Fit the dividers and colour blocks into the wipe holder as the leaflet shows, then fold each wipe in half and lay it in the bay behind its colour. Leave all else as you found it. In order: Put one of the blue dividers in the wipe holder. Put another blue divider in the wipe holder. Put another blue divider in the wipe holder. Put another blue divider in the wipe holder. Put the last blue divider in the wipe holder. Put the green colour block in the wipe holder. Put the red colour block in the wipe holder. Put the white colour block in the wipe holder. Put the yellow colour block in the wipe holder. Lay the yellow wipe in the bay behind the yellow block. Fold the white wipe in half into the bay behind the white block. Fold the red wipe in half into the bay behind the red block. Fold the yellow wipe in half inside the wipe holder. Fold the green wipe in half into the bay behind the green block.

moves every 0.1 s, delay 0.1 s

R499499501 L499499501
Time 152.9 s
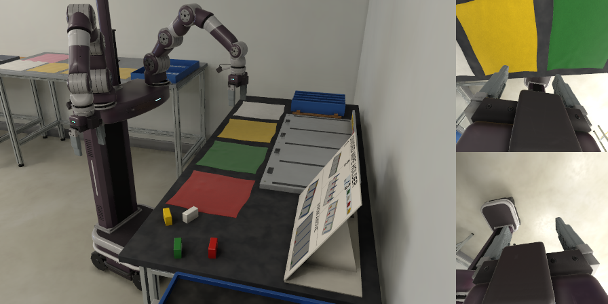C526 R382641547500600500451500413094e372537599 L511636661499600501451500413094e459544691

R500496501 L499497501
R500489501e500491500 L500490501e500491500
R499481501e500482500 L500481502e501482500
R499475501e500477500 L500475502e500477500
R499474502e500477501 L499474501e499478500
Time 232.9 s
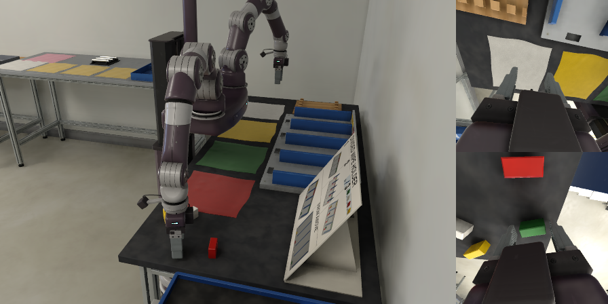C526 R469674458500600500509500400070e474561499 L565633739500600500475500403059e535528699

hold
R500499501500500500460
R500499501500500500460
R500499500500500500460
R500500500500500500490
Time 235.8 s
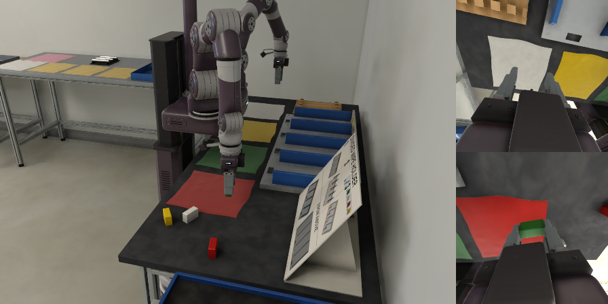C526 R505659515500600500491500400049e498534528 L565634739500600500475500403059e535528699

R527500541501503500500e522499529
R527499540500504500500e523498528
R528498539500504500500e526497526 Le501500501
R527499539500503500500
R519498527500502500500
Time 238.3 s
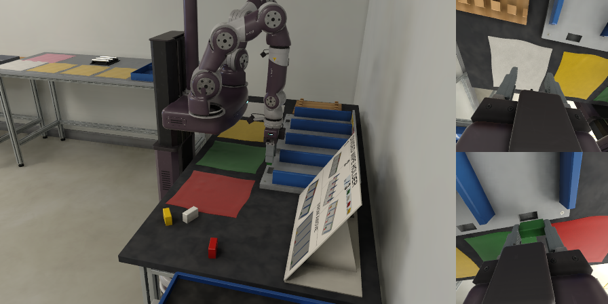C526 R543661571499600499476499403049e535533570 L565634739500600500475500403059e535528699

R500516501501501500500
R499508499
R499502499
R499500500
hold
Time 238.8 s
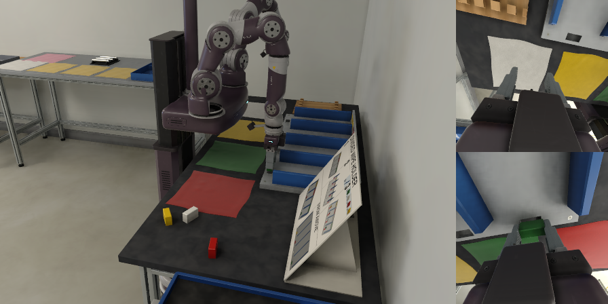C526 R543667572499600500475500403049e535541571 L565634739500600500475500403059e535528699

hold
R499500499 L499499499
R499501500
R499503500
R500504500
R500504500
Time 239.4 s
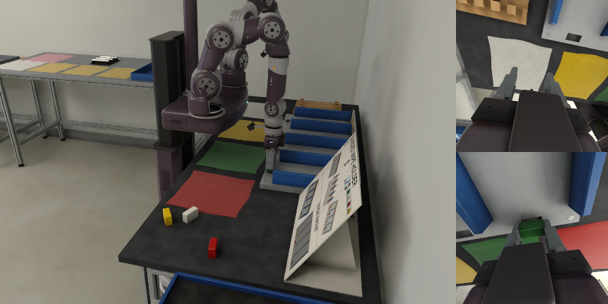C526 R543668572499600500475500403049e535542571 L565634739500600500475500403059e535528699

R499504499
R499504499
R499504499
R499505499
R499506499
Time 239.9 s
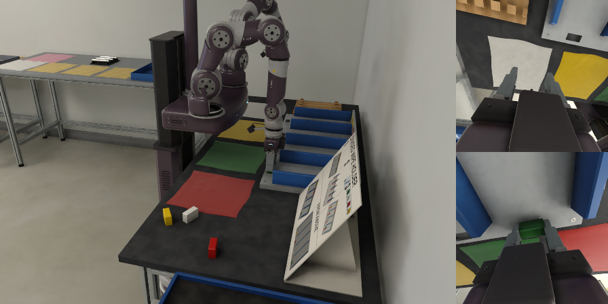C526 R543670572499600500475500403049e535544571 L565634739500600500475500403059e535528699

R499505499
R498504499
R498504499
R499504499
R499499499
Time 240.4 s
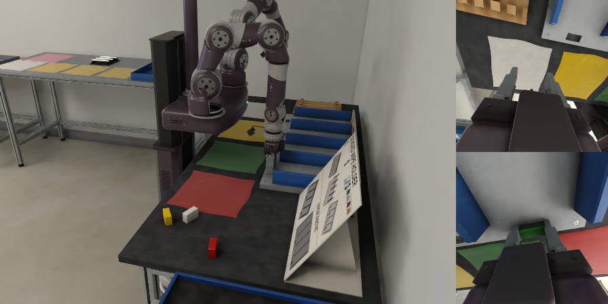C526 R544673572500600500475500403049e535547571 L565634739500600500475500403059e535528699

hold
R499500499
hold
hold
hold
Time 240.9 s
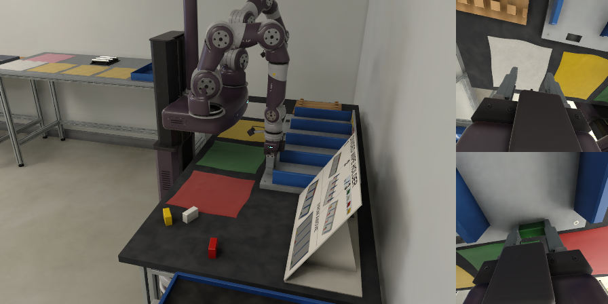C526 R544673572499600500475500403049e535547571 L565634739500600500475500403059e535528699

R499500499500500500519
hold
hold
R498499499
hold
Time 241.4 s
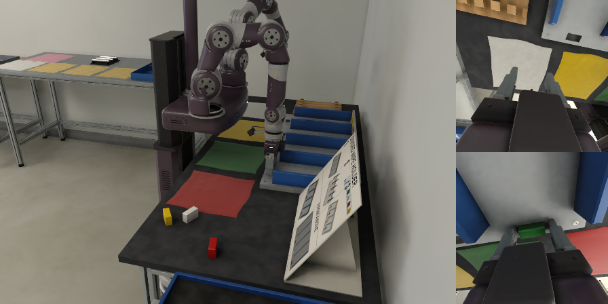C526 R544673572499600500475500403068e535547571 L565634739500600500475500403059e535528699

hold
hold
hold
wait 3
R498489499
R498477498
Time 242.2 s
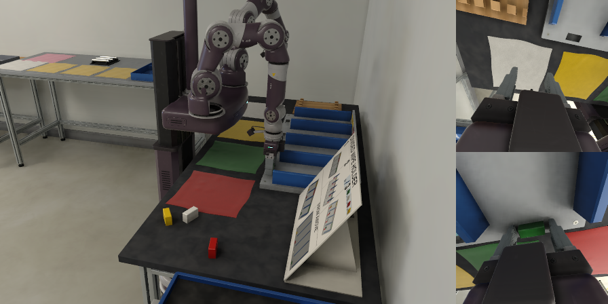C526 R543673572499600500475500403068e535547571 L565634739500600500475500403059e535528699

R498466492500499499500
R496462484
R492473470
R488489457
R486498450
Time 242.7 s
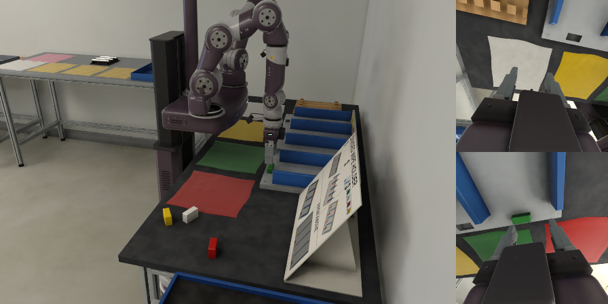C526 R541657563500600500476500403068e532531565 L565634739500600500475500403059e535528699

R485501450
R485502450
R485502451
R483502451
R481503452499500500500
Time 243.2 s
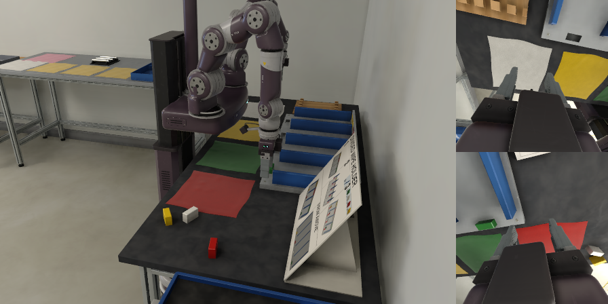C526 R535656536500600501476501403068e526530543 L565634739500600500475500403059e535528699

R477505454499499500500
R473505456499498500500
R471504456499497500500
R471503455499497500500
R471502455499497500500
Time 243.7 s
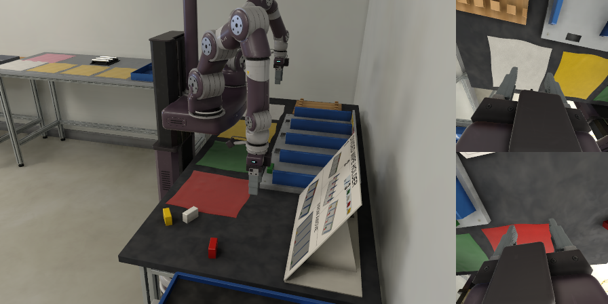C526 R524658511500600501480501402068e516532524 L565634739500600500475500403059e535528699

R472502455499497500500
R472502455499497500500
R472502455499497501500
R472502456499497501500
R472502456499497501500
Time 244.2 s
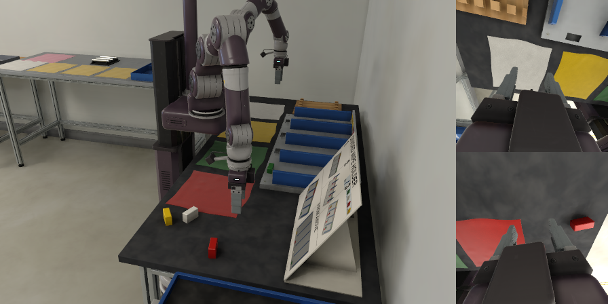C526 R510659488501600501485501401068e502536512 L565634739500600500475500403059e535528699

R471502455499497500500
R472503455499497500500
R473505457
R474509460499498501500
R482521472499498501500
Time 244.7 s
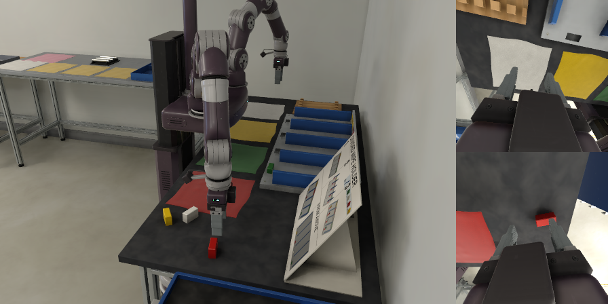C526 R496662464501600501490501400068e492544502 L565634739500600500475500403059e535528699

R490530485
R496529494
R499521498
R500511501
R500503501
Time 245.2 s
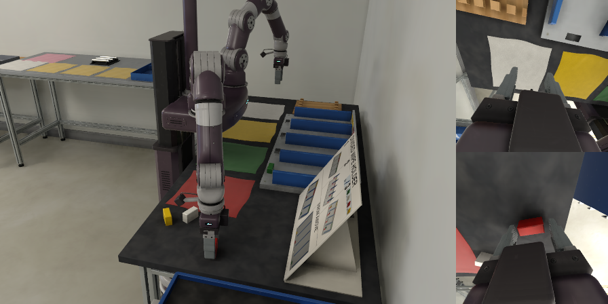C526 R492674458500600501492501400068e489558495 L565634739500600500475500403059e535528699

hold
R499499500500500500460
R499499500500500500460
R500500500500500500460
R500500500500500500490
R500500500500500500490
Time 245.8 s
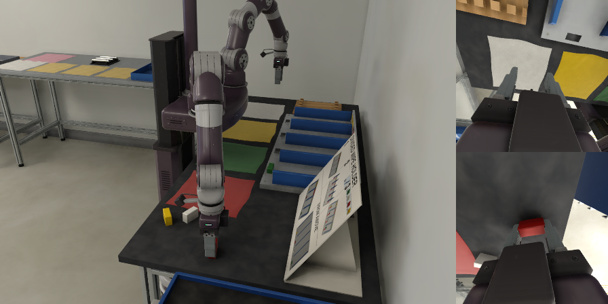C526 R492675458500600500492500400049e489558495 L565634739500600500475500403059e535528699

R500500500500500500490
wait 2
R500488501
R501476502
R504464506
R508460515500501500500
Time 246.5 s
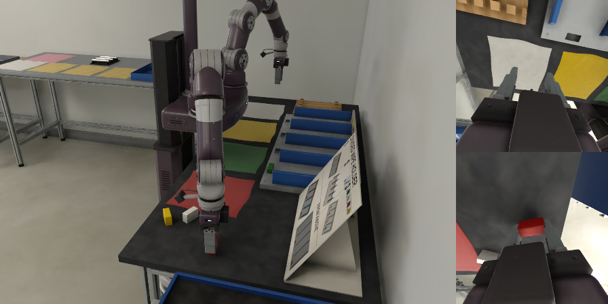C526 R493670458500600500492500400049e489554496 L565634739500600500475500403059e535528699

R517470528501502500500
R524486540501503500500
R528496545501503500500
R529498546501503499500
R528498547501503499500
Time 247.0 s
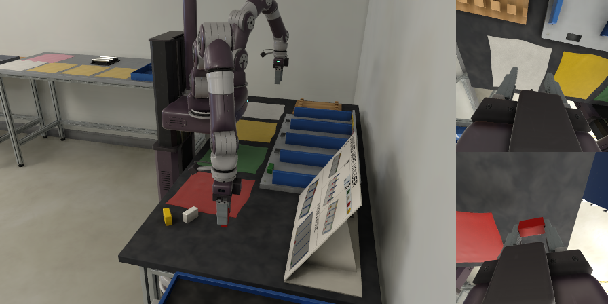C526 R502658474500600499488499401049e495539507 L565634739500600500475500403059e535528699

R528498547501503500500
R528499546501504500500
R528499546501504499500
R528498546501503499500
R528498547501503500500
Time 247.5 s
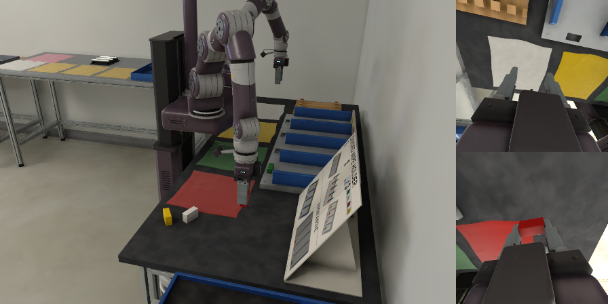C526 R517657499500600499481499402049e507533518 L565634739500600500475500403059e535528699

R527499546501503500500
R526499547501503500500
R523499548
R519499550500501499500
R516499551
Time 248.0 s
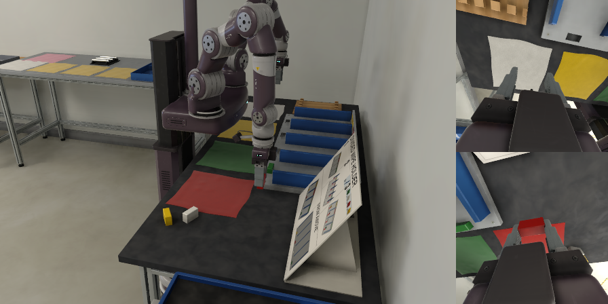C526 R531657524500600499476499403049e522531533 L565634739500600500475500403059e535528699

R514499551e513499543 Le500499500
R515498550501500501500e506499547 Le500499501
R516496550e507498546
R516495550
R516496550
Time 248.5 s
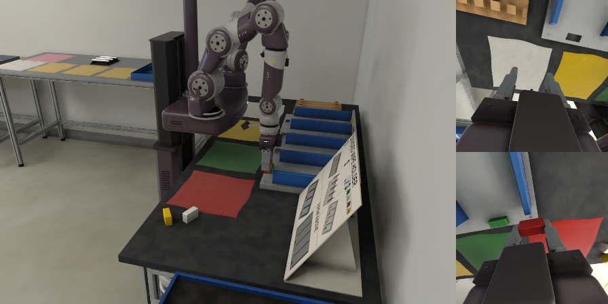C526 R538657552500600499476499403049e532531554 L565634739500600500475500403059e535528699

R517497551
R517496551
R517496551
R517496551
R517497552e495501540
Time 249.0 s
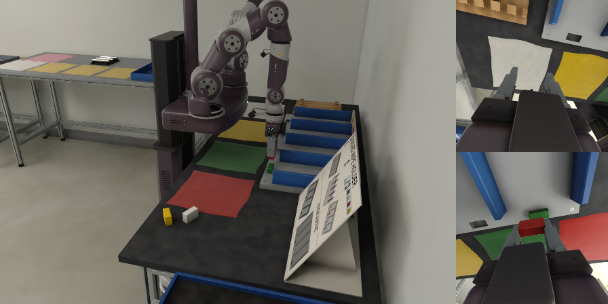C526 R545657580500600499476499403049e537531578 L565634739500600500475500403059e535527699

R517497552500500500500e491503537
R517497552
R514499552
R513500552
R514500552
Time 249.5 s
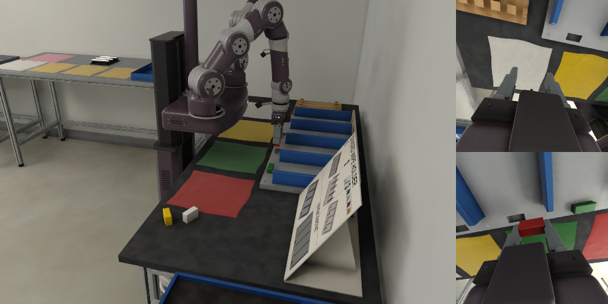C526 R553657608500600499475499403049e534533597 L565634739500600500475500403059e535528699

R514500552
R514499553
R514499552
R514500552
R514500552501500499500
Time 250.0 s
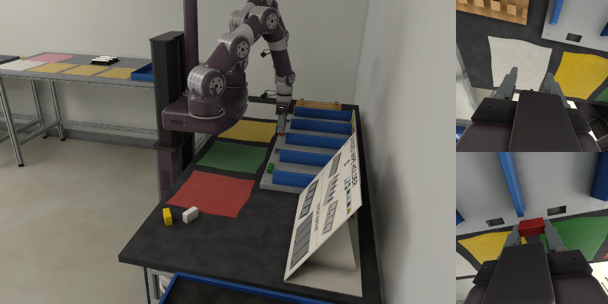C526 R560657636500600499476499403049e532541611 L565634739500600500475500403059e535528699

R513502550
R511511539
R507522527
R503524514
R501521504
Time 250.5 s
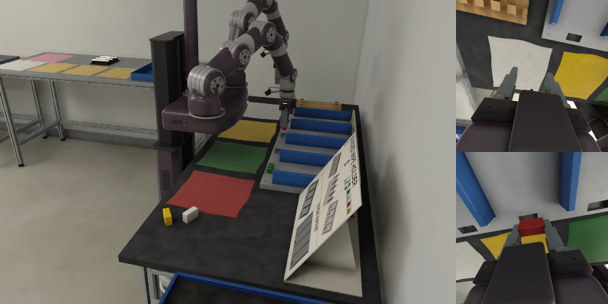C526 R566662659500600499475499403049e533555622 L565634739500600500475500403059e535527699

R500512499
hold
hold
hold
R499500500
R498500500
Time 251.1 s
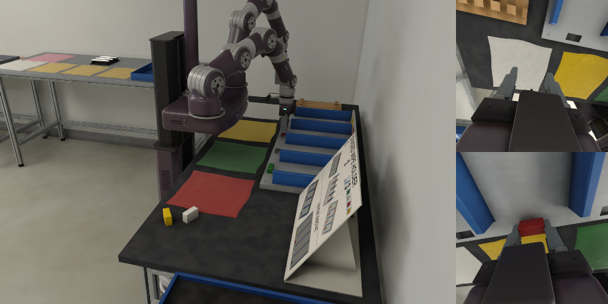C526 R566667660500600500476500403049e534560624 L565634739500600500475500403059e535527699

R497500500
R496501500
R495502500
R496503499
R498503499
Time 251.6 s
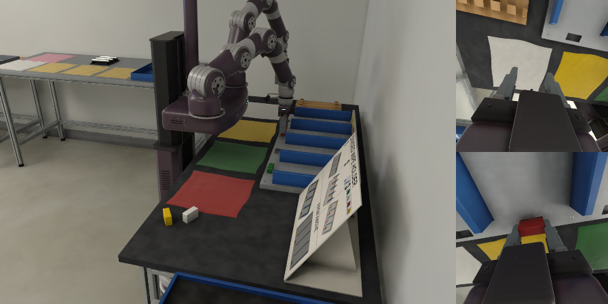C526 R565668660500600500475500403049e533560624 L565634739500600500475500403059e535527699

R499504499
R499504499
R499505499
R499505499
R499504499
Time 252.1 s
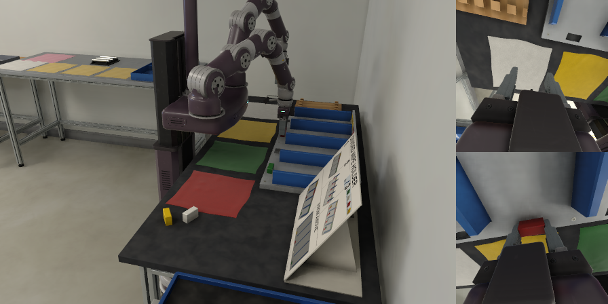C526 R565671660500600500476500403049e534562625 L565634739500600500475500403059e535527699

R499504499
R499504499
R499504499
R499504499
R499505499
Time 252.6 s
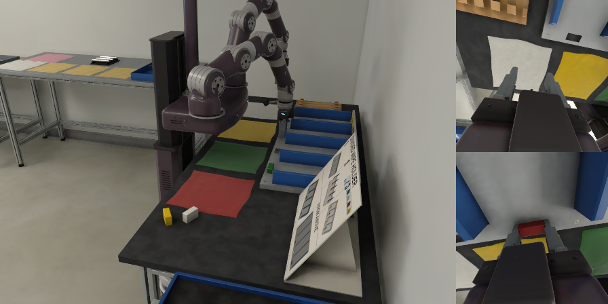C526 R565673660501600500476500403049e534563625 L565634739500600500475500403059e535527699

R500499500500500500500
R499499499
hold
hold
hold
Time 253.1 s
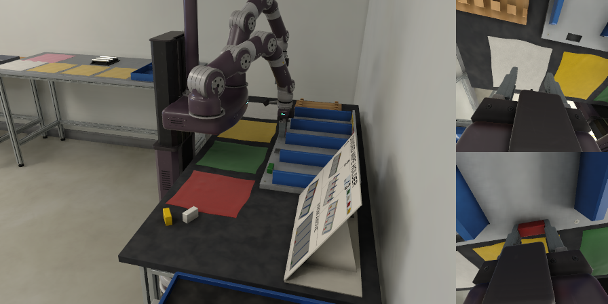C526 R565673660501600501476501403049e534563625 L565634739500600500475500403059e535528699

hold
R499500499500500500519
hold
hold
hold
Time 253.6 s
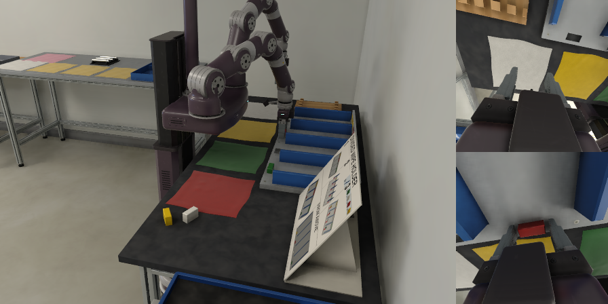C526 R565673660501600500476501403068e534563625 L565634739500600500475500403059e535527699

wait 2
R500487499499500500500
R500474498
R498463491
R495461479500500501500
R491472464
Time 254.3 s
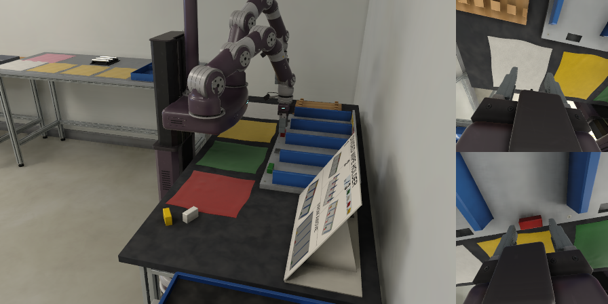C526 R565664659501600500476500403068e532556623 L565634739500600500475500403059e535527699

R487488452
R485497446
R485499445
R485500445
R484500445
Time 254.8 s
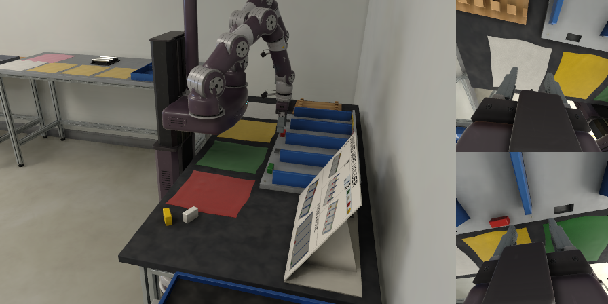C526 R559657635500600500476500403068e532540610 L565634739500600500475500403059e535528699

R484499445
R484499445
R484500445
R484500444
R484500445
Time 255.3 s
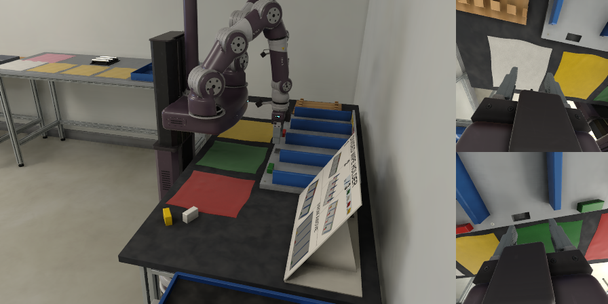C526 R552657606500600500476500403068e534533595 L565634739500600500475500403059e535528699

R485499445
R485499445
R485499446
R485498446
R487497446
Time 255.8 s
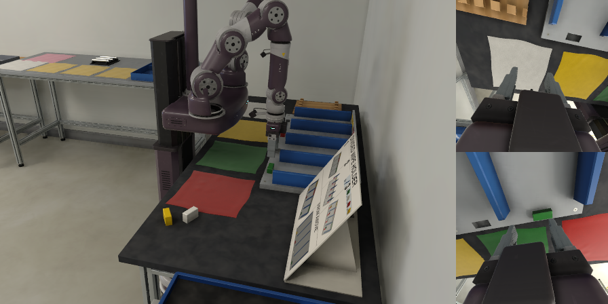C526 R544658576500600500476500403068e537531575 L565634739500600500475500403059e535528699

R487497446
R487497446
R487497445
R487497445499500500497
R486498445
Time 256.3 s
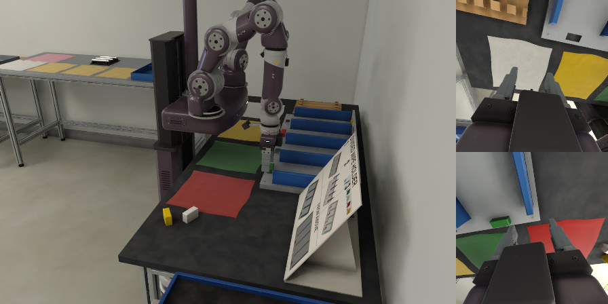C526 R537658548500600500476501403068e530531550 L565634739500600500475500403059e535528699

R483498446499502501500
R473498453499504501500
R462498461498507500500
R454498468498509500500
R450498474499510501500
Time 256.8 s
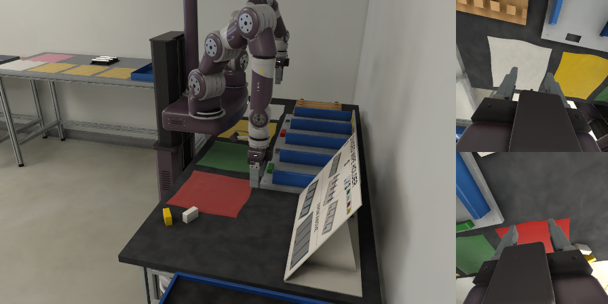C526 R525658523500600501470501405065e519531528 L565634739500600500475500403059e535528699

R449499476499511501500
R449500476499511501500
R449500476499511501500
R449500476500511501500
R449500476500511501500
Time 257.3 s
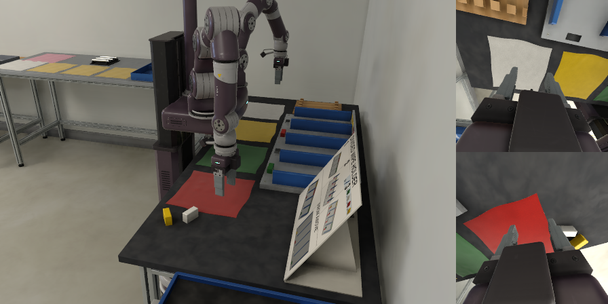C526 R498658510501600500452500412065e496532518 L565634739500600500475500403059e535528699

R451501477499511501500
R457506480499509502500
R465511483500507502500
R479515488500504501500
R492517494
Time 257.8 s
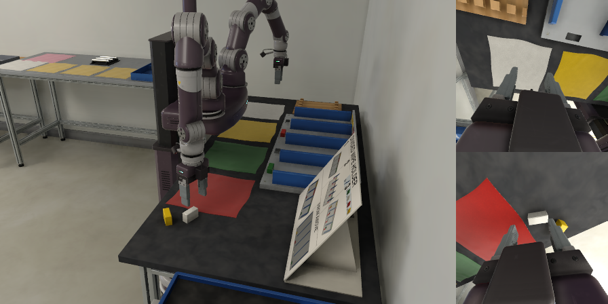C526 R475662499500600500438500422065e476535508 L565634739500600500475500403059e535528699

R498511497
R500503499
hold
hold
hold
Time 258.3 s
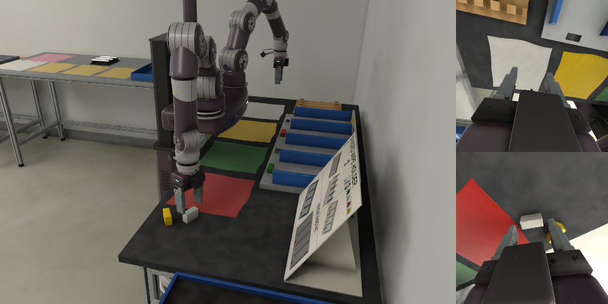C526 R473667498500600500437500423065e474541507 L565634739500600500475500403059e535528699

hold
hold
R501500501
hold
R500499500
hold
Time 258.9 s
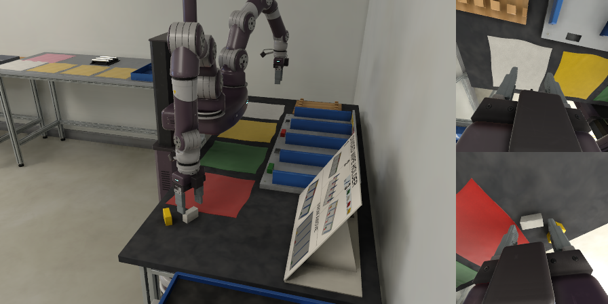C526 R473667498500600500437500423065e474541507 L565634739500600500475500403059e535528699

hold
R500509500
R500517501
R500518501
R500514500
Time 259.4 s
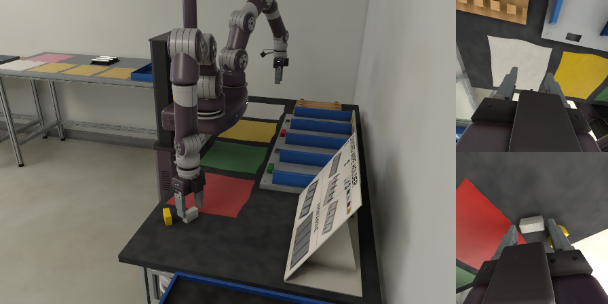C526 R473672498500600500437500422065e474544507 L565634739500600500475500403059e535528699

R500508500
hold
hold
R500499500500500500460
R500500500500500500460
